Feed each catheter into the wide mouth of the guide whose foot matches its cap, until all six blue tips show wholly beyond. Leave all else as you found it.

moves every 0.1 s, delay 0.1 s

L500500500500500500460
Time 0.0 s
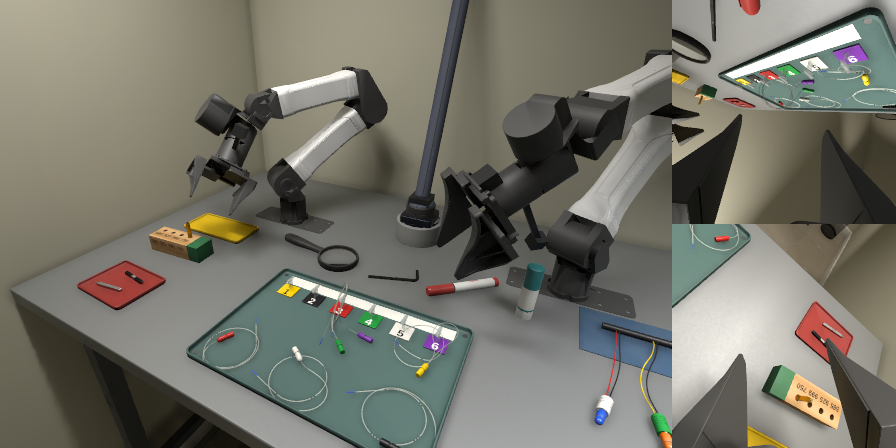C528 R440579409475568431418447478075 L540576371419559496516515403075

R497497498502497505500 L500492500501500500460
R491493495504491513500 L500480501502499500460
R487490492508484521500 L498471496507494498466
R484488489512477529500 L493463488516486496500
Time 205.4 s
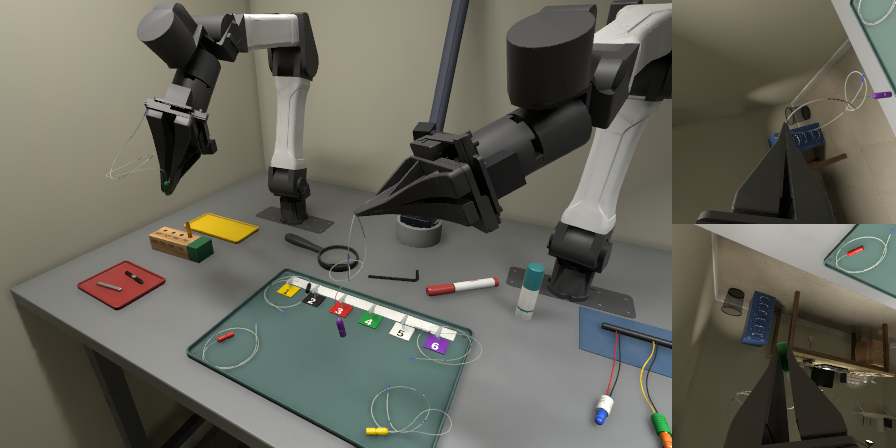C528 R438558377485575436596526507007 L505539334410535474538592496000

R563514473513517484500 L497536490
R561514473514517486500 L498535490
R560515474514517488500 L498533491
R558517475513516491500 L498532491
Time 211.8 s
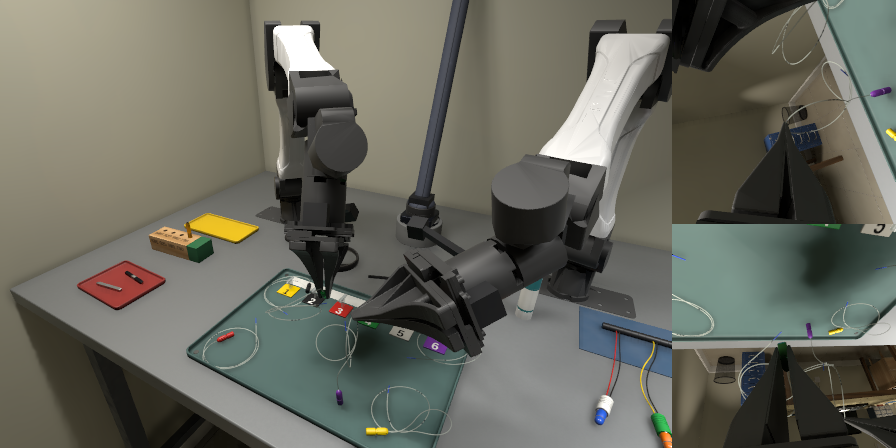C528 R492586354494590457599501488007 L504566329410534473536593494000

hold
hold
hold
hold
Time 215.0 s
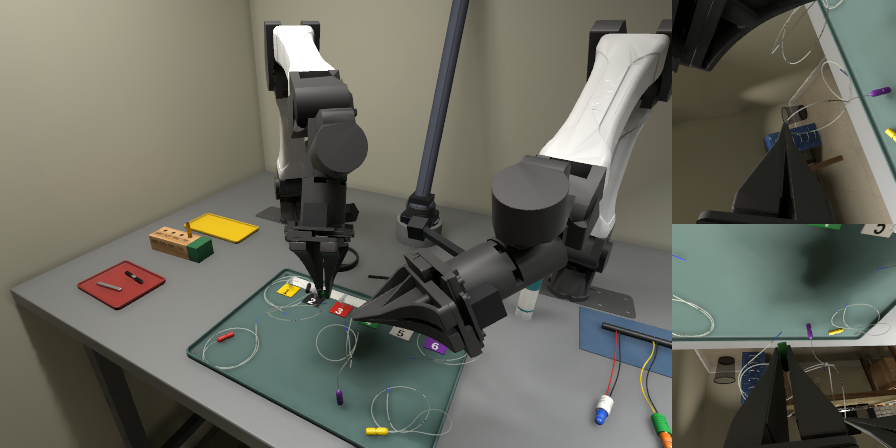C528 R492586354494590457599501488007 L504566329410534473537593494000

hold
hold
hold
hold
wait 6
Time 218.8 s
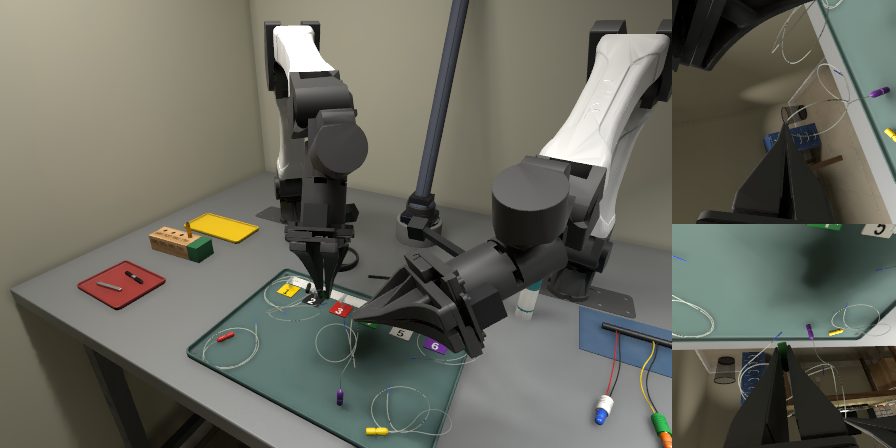C528 R492586354494590457599501488007 L504567329410534473537593494000

hold
hold
hold
hold
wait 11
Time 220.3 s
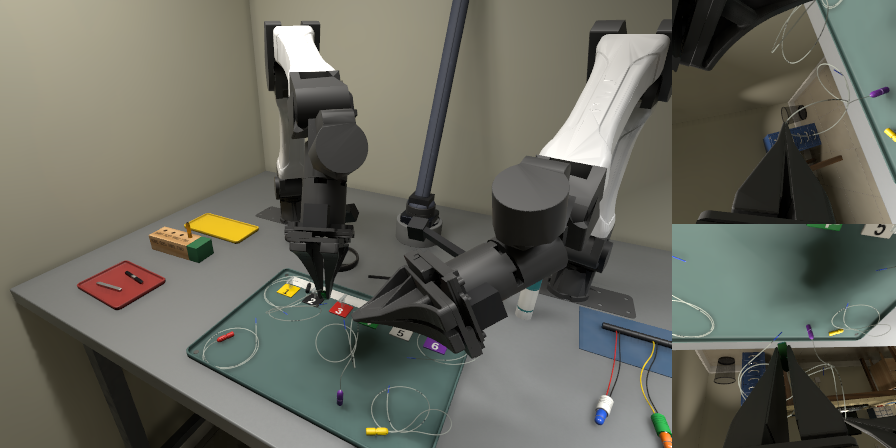C528 R492586354494590457599501488007 L504567329410534473537593494000

hold
hold
hold
hold
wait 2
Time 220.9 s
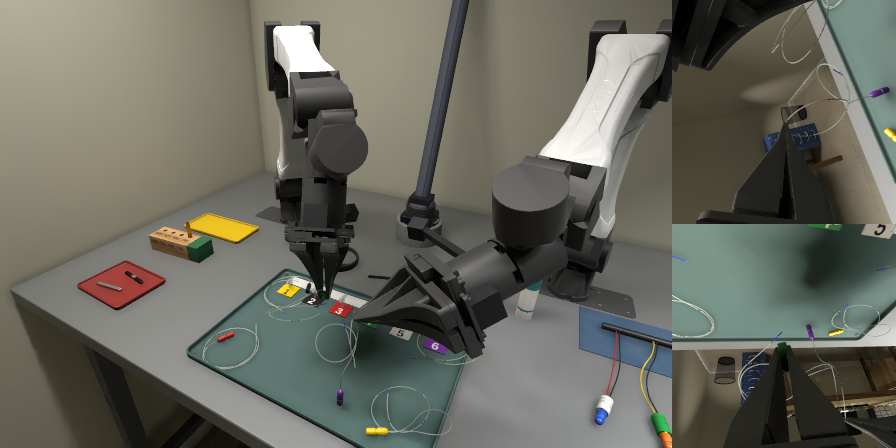C528 R492586354494590457599501488007 L504567329410534473537593494000

hold
hold
hold
hold
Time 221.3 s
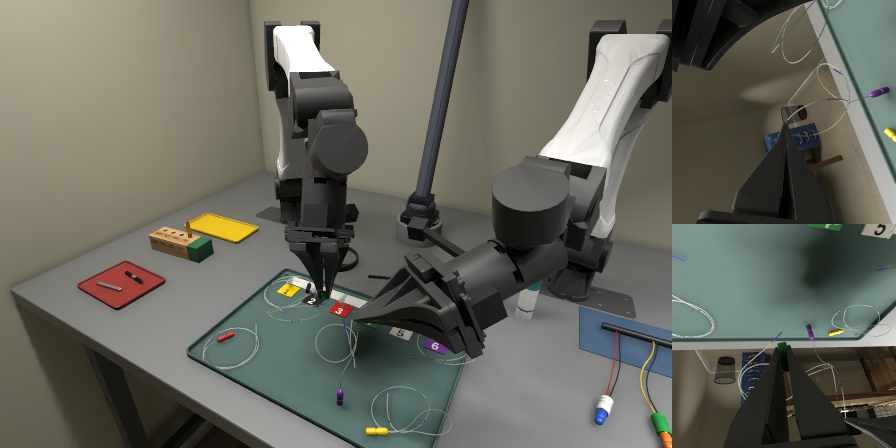C528 R492586354494590457599501488007 L504567329410534473537593494000

hold
hold
hold
hold
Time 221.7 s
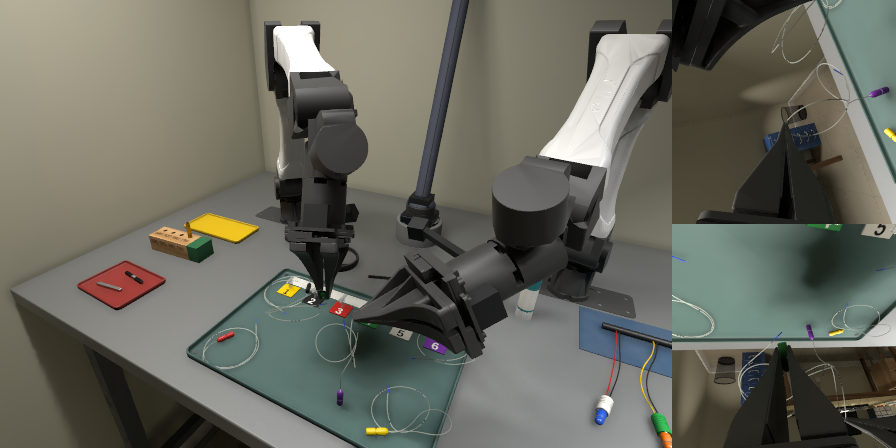C528 R492586354494590457599501488007 L504567329410534473537593495000

hold
hold
hold
hold
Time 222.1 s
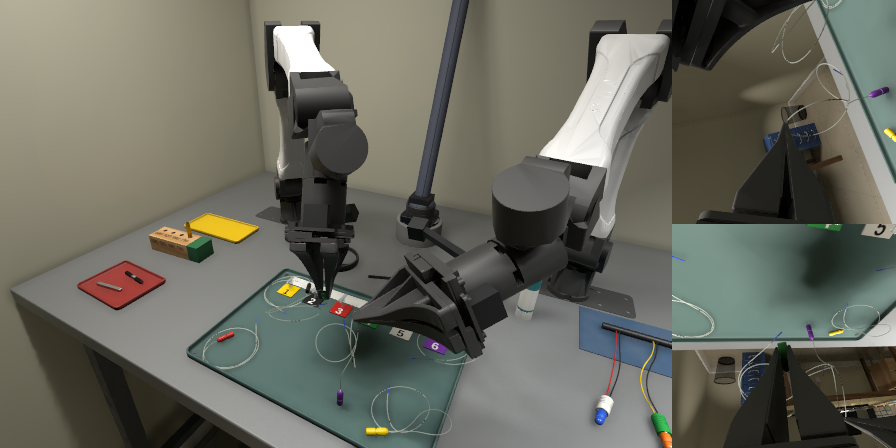C528 R492586354494590457599501488007 L504567329410534473537593495000

hold
hold
hold
hold
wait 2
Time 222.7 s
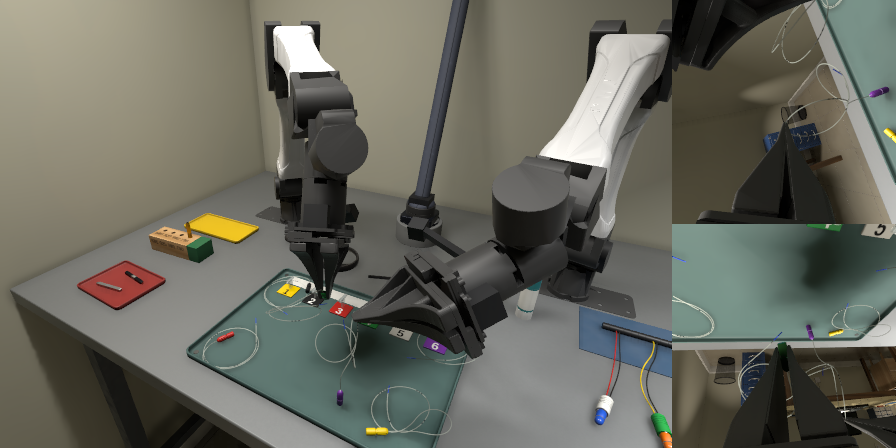C528 R492586354494590457599501488007 L504567329410534473537593495000

hold
hold
hold
hold
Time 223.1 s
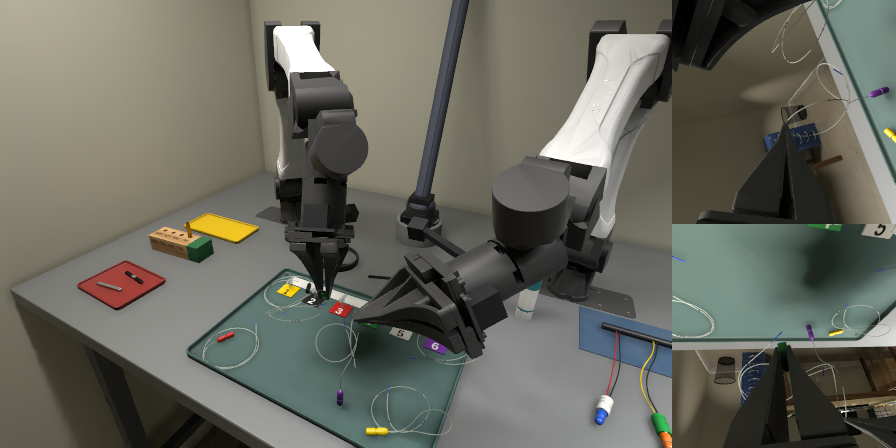C528 R492586354494590457599501488007 L504567329410534473537593495000

hold
hold
hold
hold
hold
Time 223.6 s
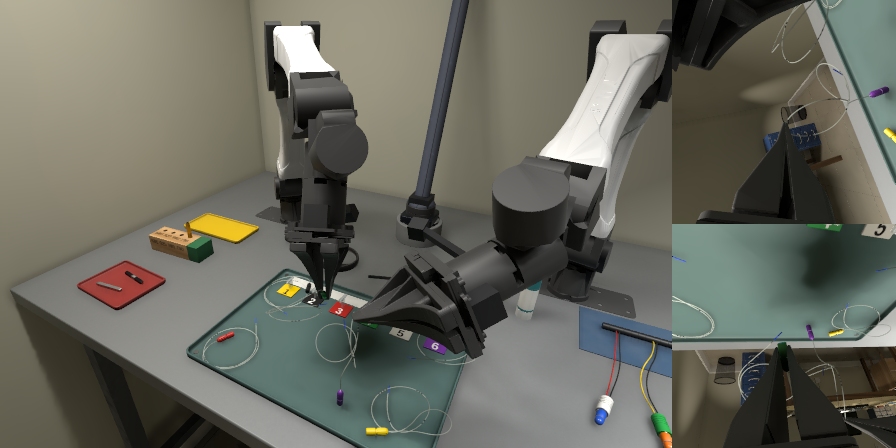C528 R492586354494590457599501488007 L504567329410534473537593495000

hold
hold
hold
hold
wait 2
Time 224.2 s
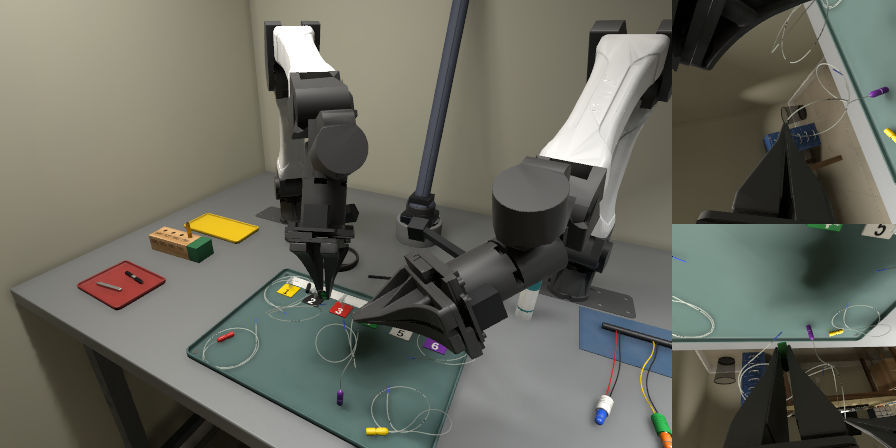C528 R492586354494590457599501488007 L504567329410534473537593495000

hold
hold
hold
hold
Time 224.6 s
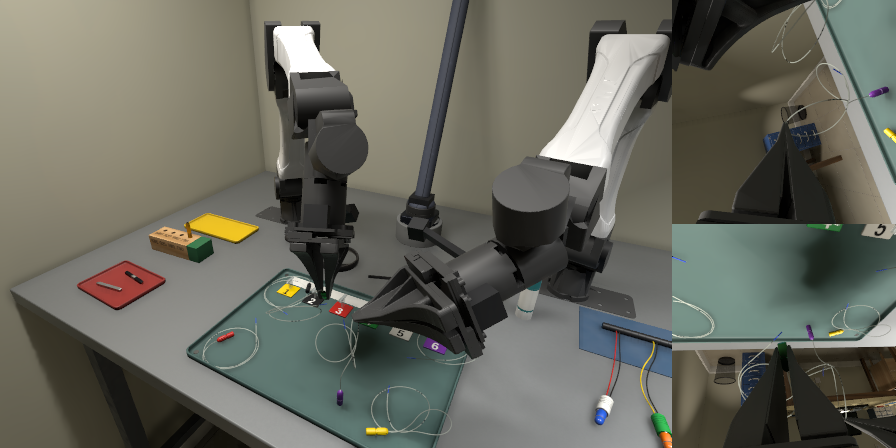C528 R492586354494590457599501488007 L504567329410534473537593495000

hold
hold
hold
hold
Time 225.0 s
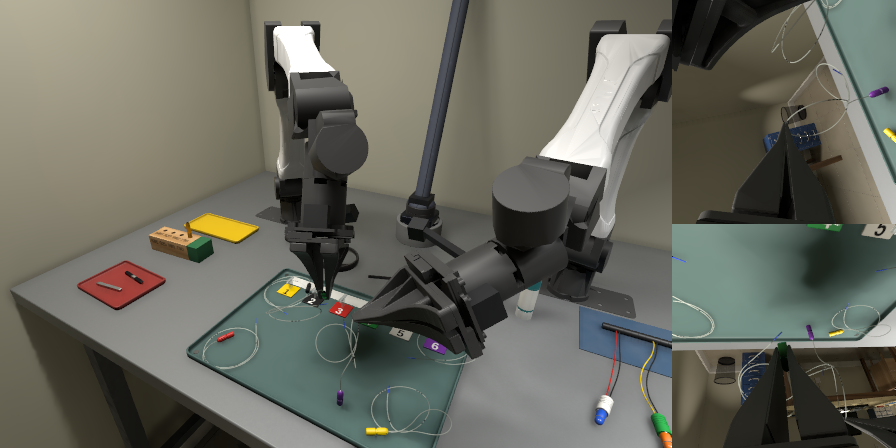C528 R492586354494590457599501488007 L504567329410534473537593495000

hold
hold
hold
hold
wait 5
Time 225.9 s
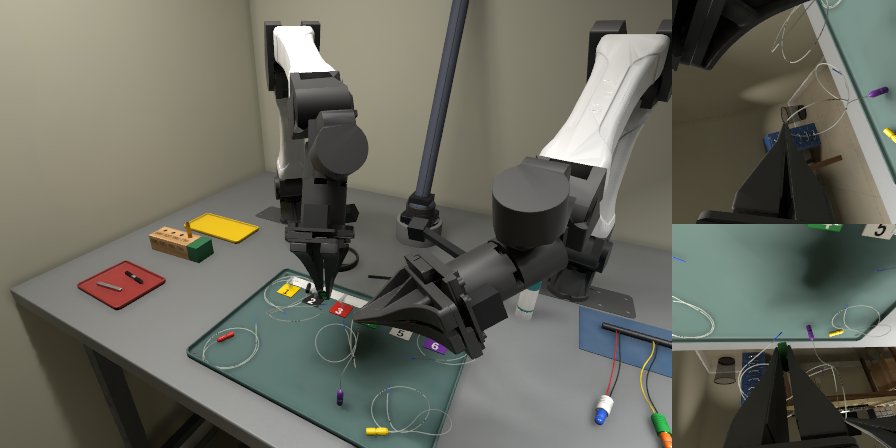C528 R492586354494590457599501488007 L504567329410534473537593495000

hold
hold
hold
hold
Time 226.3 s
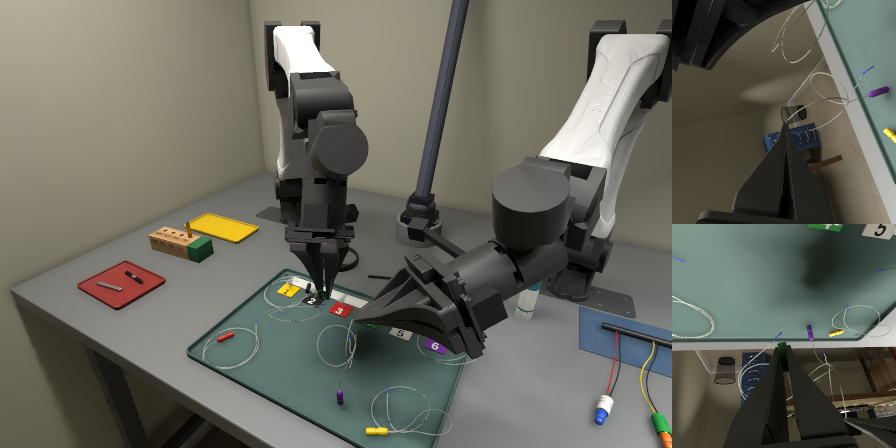C528 R492586354494590457599501488007 L504567329410534473537593495000

hold
hold
hold
hold
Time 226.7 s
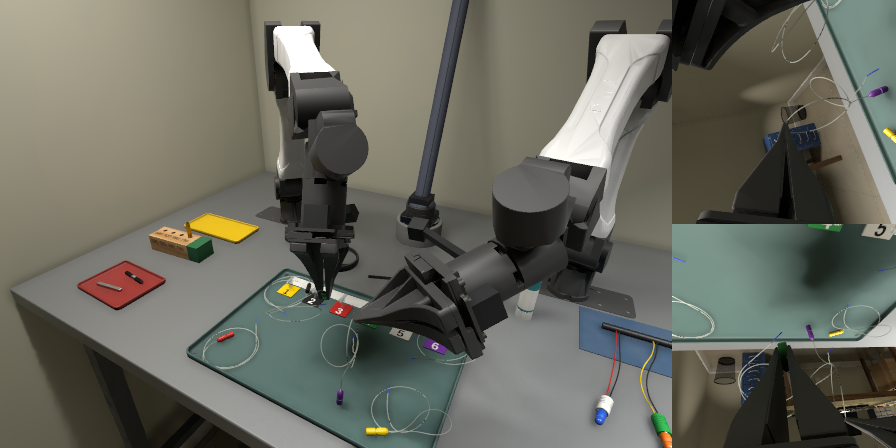C528 R492586354494590457599501488007 L504567329410534473537593495000

hold
hold
hold
hold
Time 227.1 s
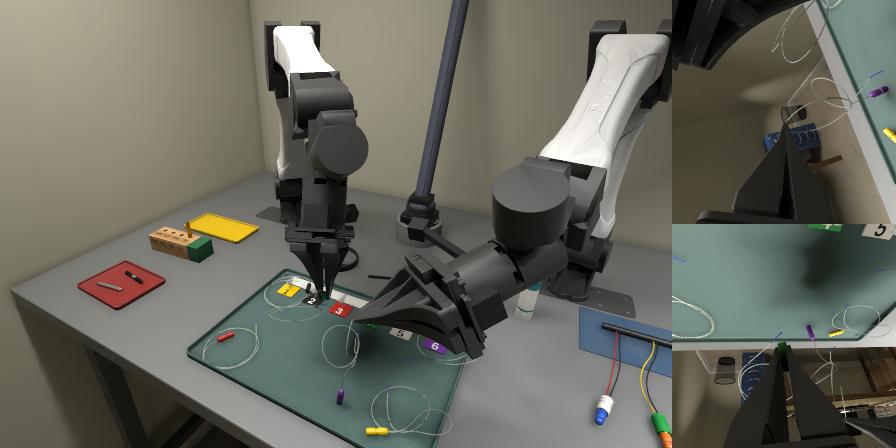C528 R492586354494590457599501488007 L504567329410534473537593495000

hold
hold
hold
hold
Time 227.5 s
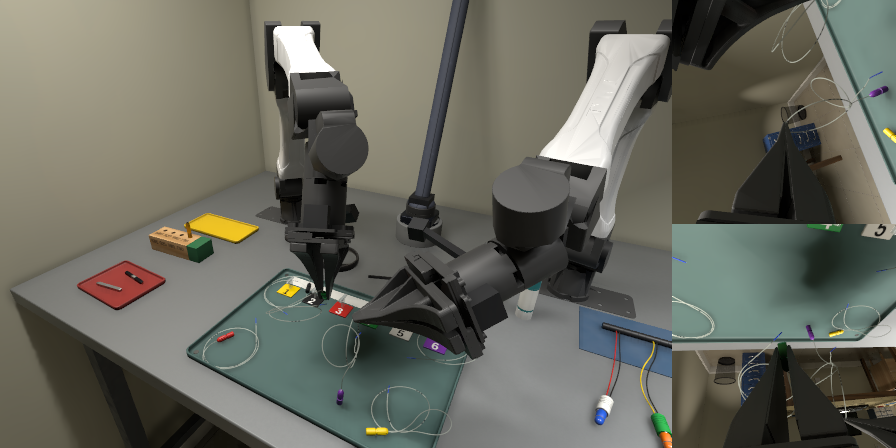C528 R492586354494590457599501488007 L504567329410534473537593495000

hold
hold
hold
hold
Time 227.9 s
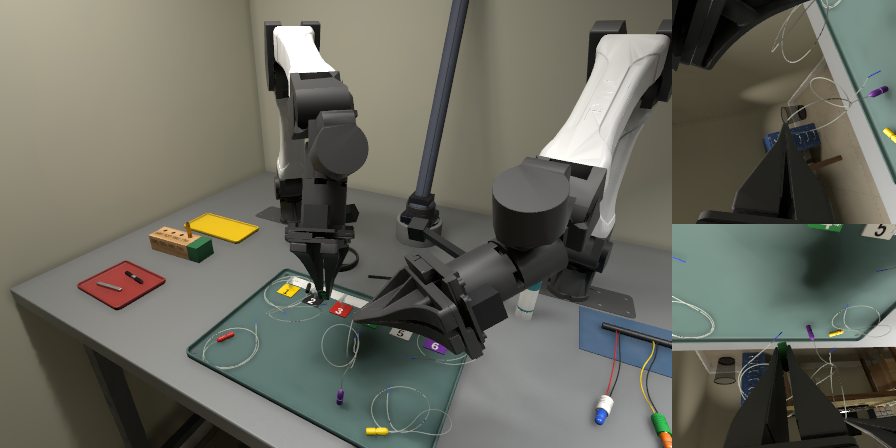C528 R492586354494590457599501488007 L504567329410534473537593495000

hold
hold
hold
hold
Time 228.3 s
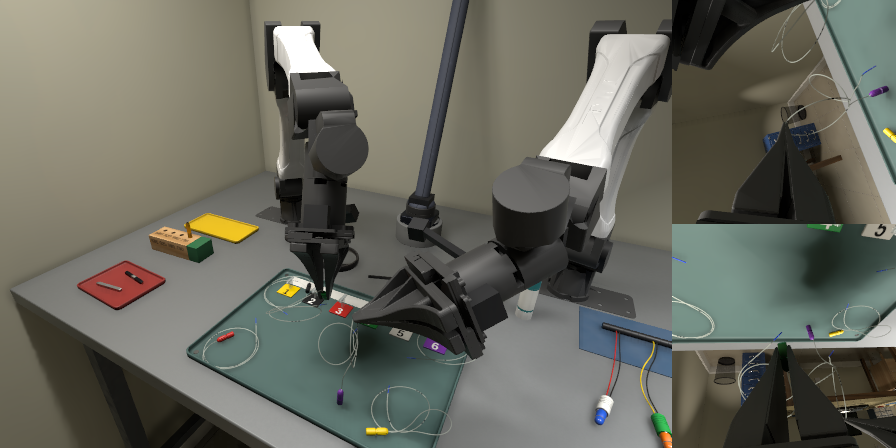C528 R492586354494590457599501488007 L504567329410534473537593495000

hold
hold
hold
hold
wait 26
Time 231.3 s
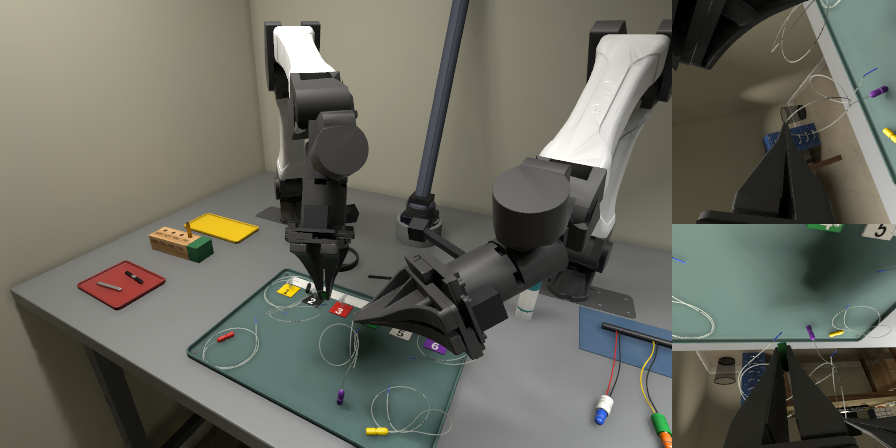C528 R492586354494590458599501488007 L504567329410534473537593495000

hold
hold
hold
hold
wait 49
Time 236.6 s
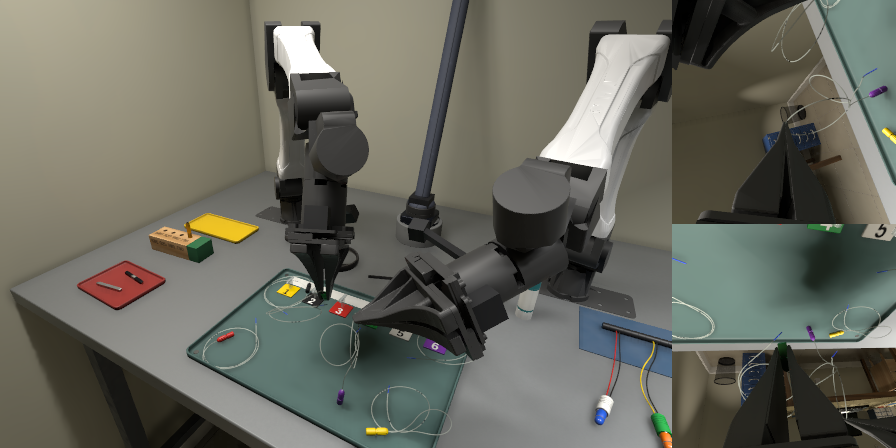C528 R492586354494590458599501488007 L504567329410534473537593495000

hold
hold
hold
hold
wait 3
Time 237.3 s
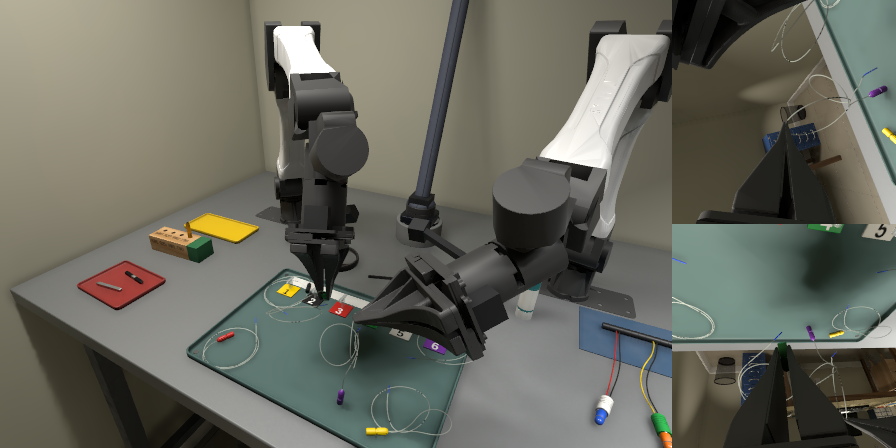C528 R492586354494590458599501488007 L504567329410534473537593495000

hold
hold
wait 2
R498506505511495498500 L500481499498504501500
R497505512521488496500 L501460499496506501500
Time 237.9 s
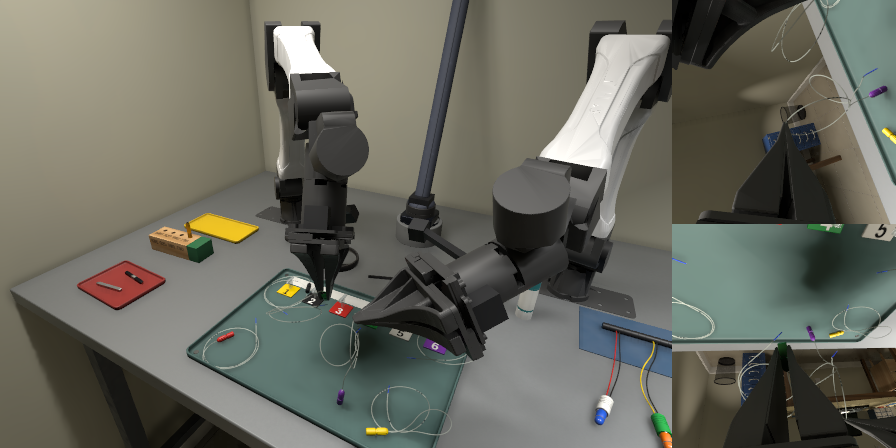C528 R492586354494590458599501488007 L504567329410534473537593495000

R497507519528483495500 L503448499496508500500
R496510526532481494500 L505443498496509499500
R495514535532481496500 L507455500498510497500
R497518539531482497500 L508473502502511493500
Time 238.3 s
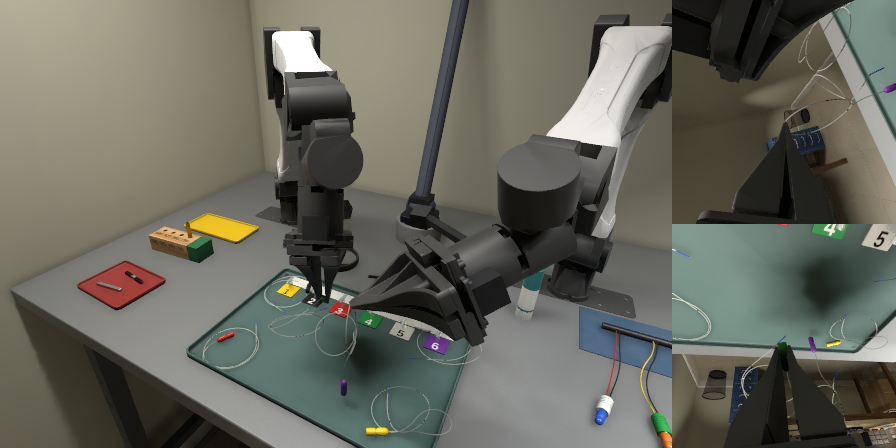C528 R491586353499595469600500497007 L503558327409533476536593491000

R498523540528484498500 L509483504505511491500
R498526537525487498500 L509485505506511490500
R501529527518488498500 L508484504506512490500
R504530515511489497500 L507485504506512490500
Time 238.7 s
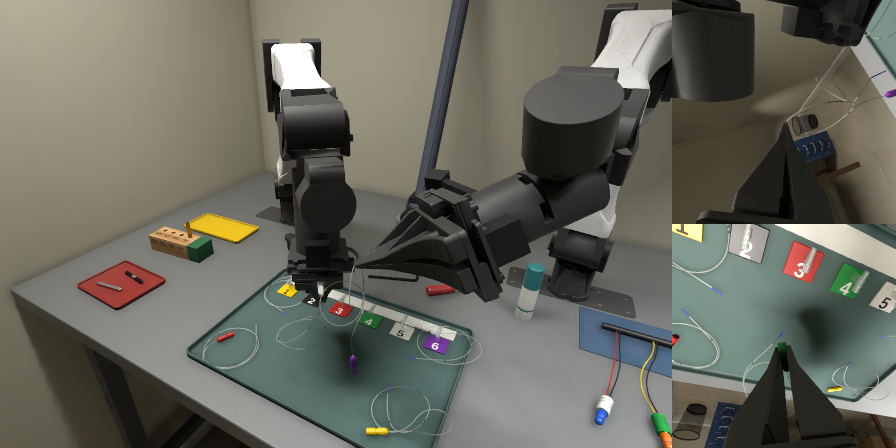C528 R490591362502600493599499510007 L504547326408535482538591486000

R505524510505491497500 L508485504506512490500
R505519509502493497500 L508485505505512490500
R505519507499496497500 L508486507505512490500
R506520506498499497500 L508487507505511491500
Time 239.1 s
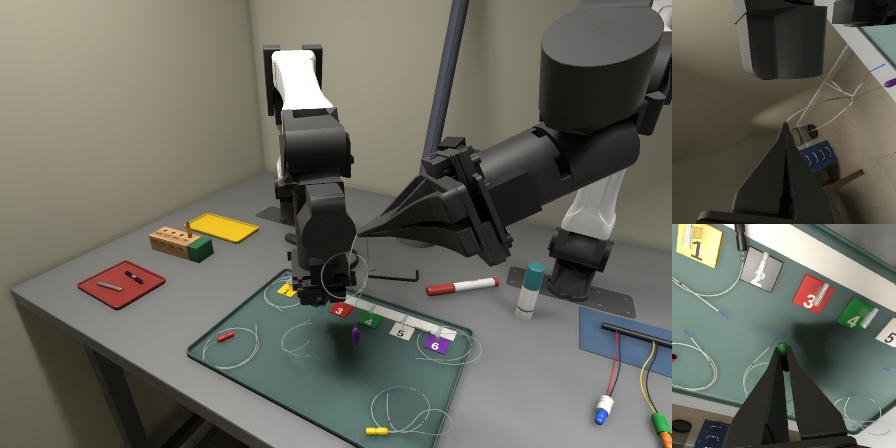C528 R490597366503600502599497517007 L505539326409540491542589483000

R507524506499500497500 L508494508506509492500
R507525504500500498500
R508519499
R508515496 L505510503505503496500
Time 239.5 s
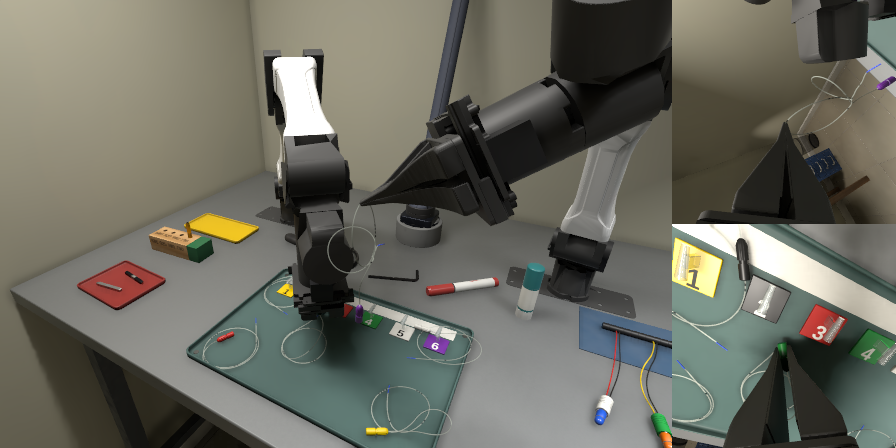C528 R490604370502600506598497517007 L506533327411545498544587479000

R508512496499500497500
hold
hold
hold
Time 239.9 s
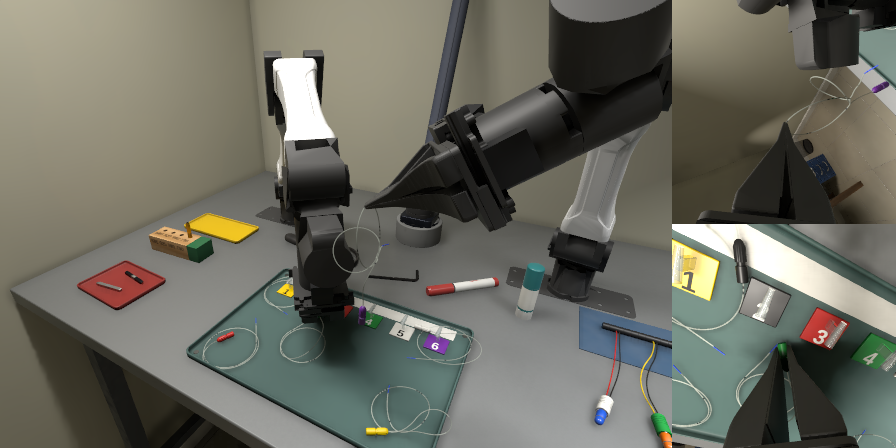C528 R490605370502600506598497517007 L507535328412547500546587481000

hold
hold
hold
hold
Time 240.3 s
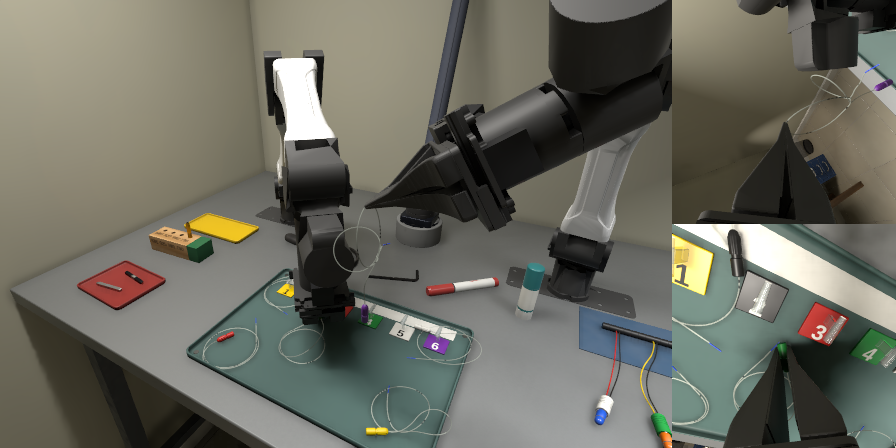C528 R490606369503600504598496517007 L507535328412547501546587481000

hold
hold
hold
R506510502501500498507
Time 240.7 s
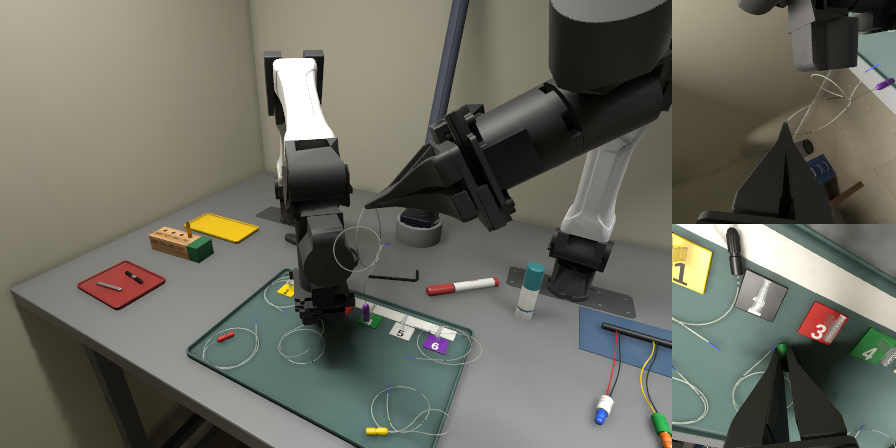C528 R491606369503600503598496517007 L507535328412547501546587481000

hold
hold
hold
hold
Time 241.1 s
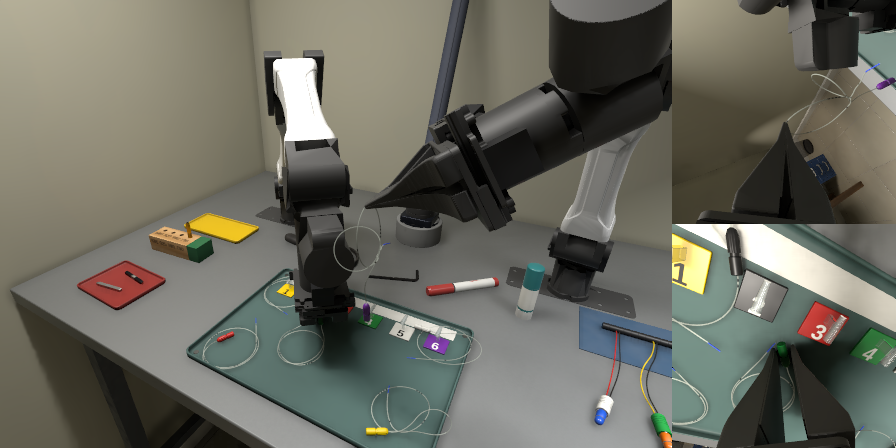C528 R491606369503600503598496517014 L507535328412547501546587481000

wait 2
R501487503500500501500
R499467503498500502500
R500458498489501501500
R504451490477501499500
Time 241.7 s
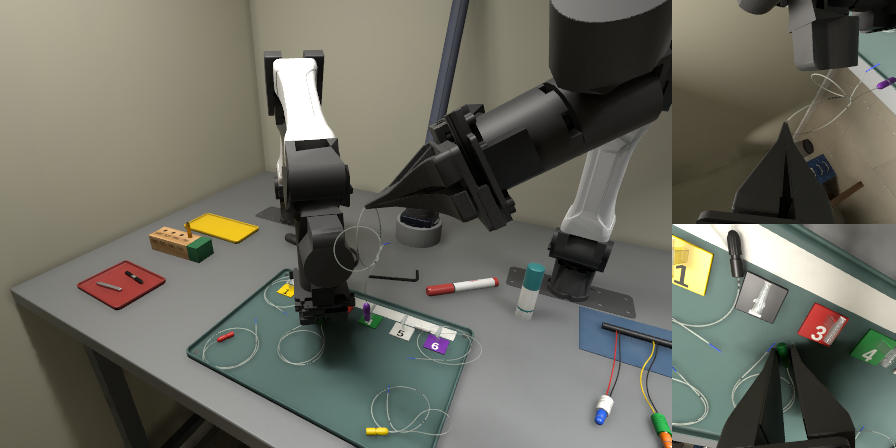C528 R490605369503600504598497517014 L507535328412547501546587481000

R508447478461501496500
R512449470448501493500
R517455458440501491500
R521457445434501488508
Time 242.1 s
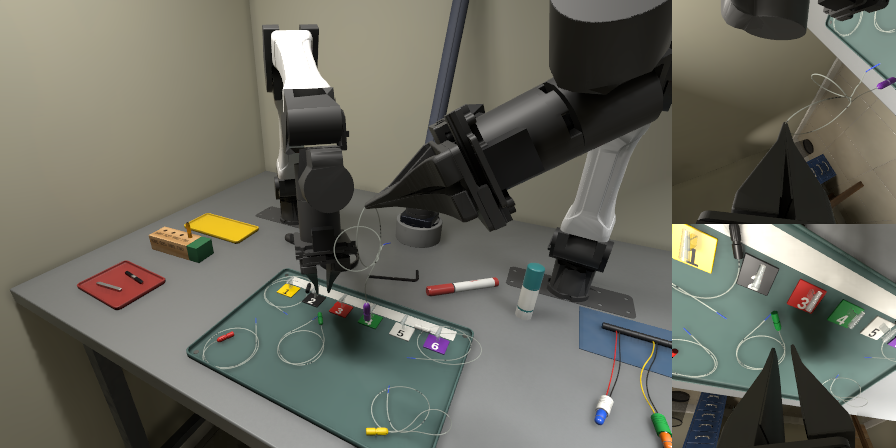C528 R492592369507597477598497519014 L507535328412547501546587481000

R529456431433500484500
R535452422435498481500
R536449412440497481500
R535447408447497482500
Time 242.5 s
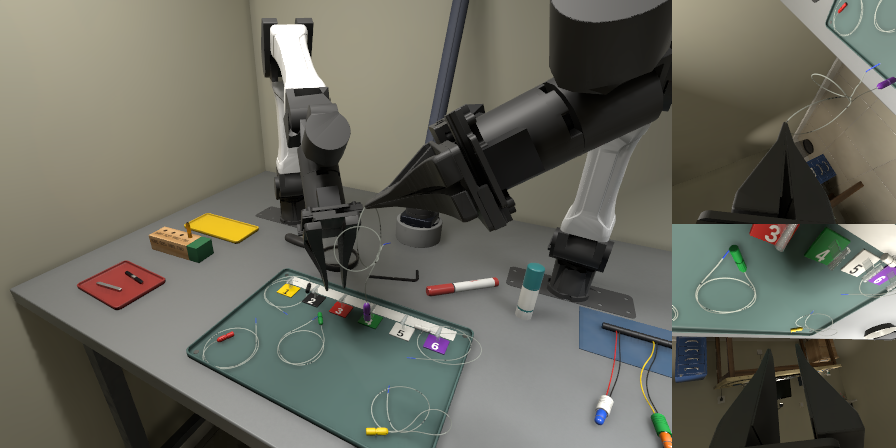C528 R498587357518572433598496522022 L507535328412547501546587481000

R531449418456497485500
R525462434466497488500
R519476457478497491500
R514478472
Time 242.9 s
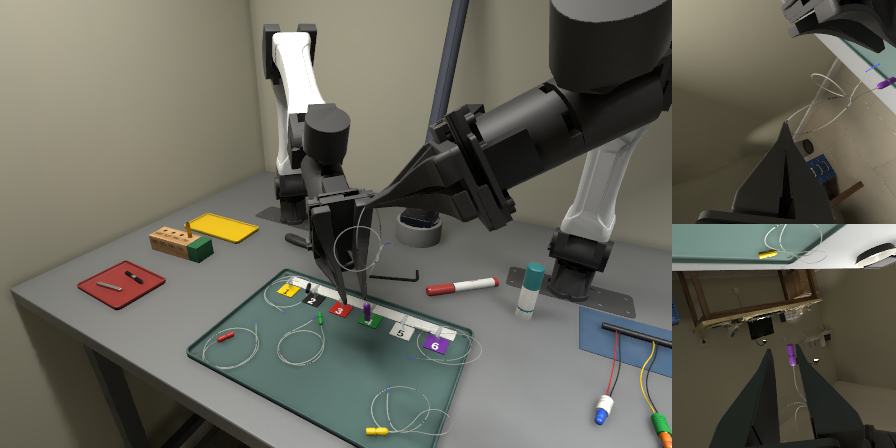C528 R504578338525541412597494525022 L507535328412547501546587481000

hold
hold
hold
hold
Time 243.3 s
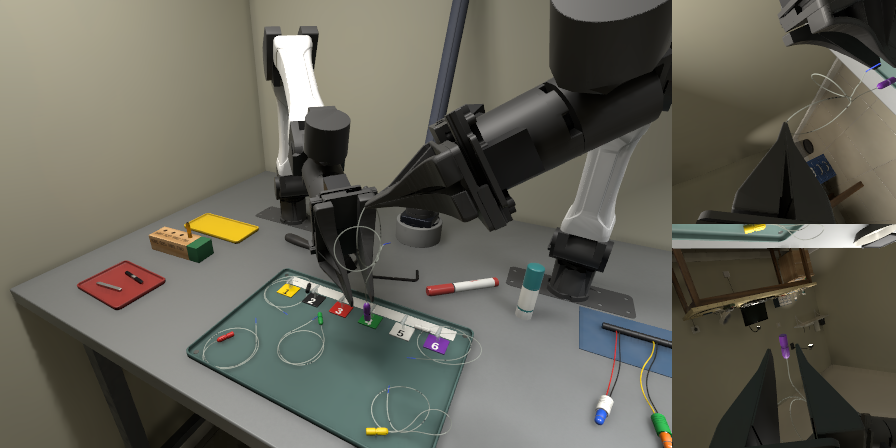C528 R505575334526534410596494526022 L507535328412547501546587481000

R508499489500498498500
R508505486503498498500
R509508481
R509509481
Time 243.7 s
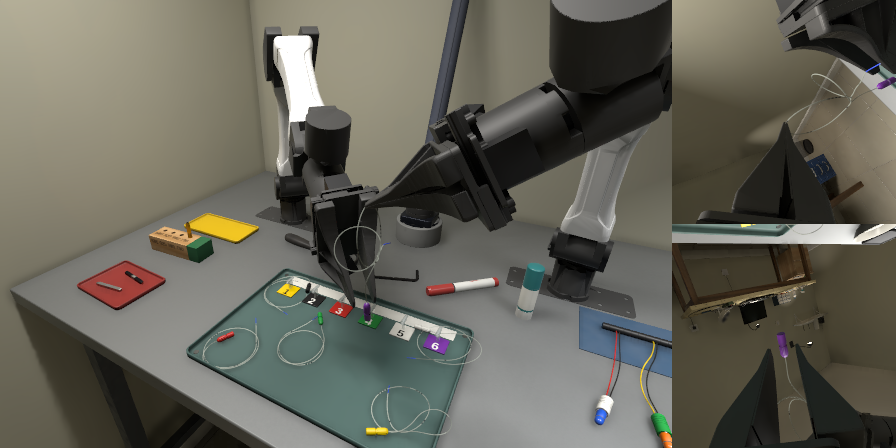C528 R506574332527533409596494526022 L507535328412547501546587481000

R508510487
hold
R505507496504499499500
hold
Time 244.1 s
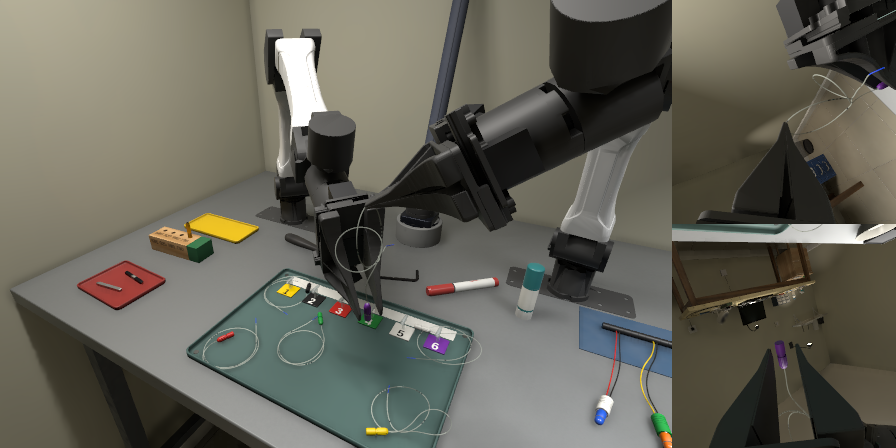C528 R507575328527533410596494526022 L507535328412547501546587481000

hold
R504506498503499499497
hold
R504507498504499499497
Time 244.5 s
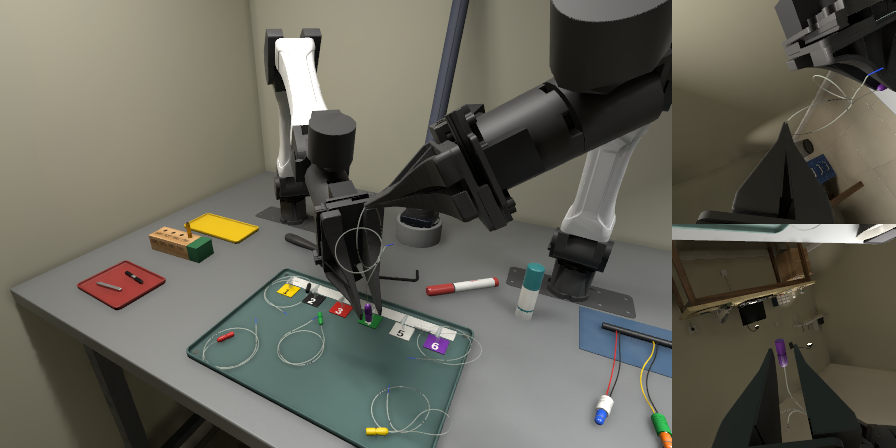C528 R507575328527533410596494526019 L507535328412547501546587481000

hold
R504507498503499499497
hold
R504507499503499498497
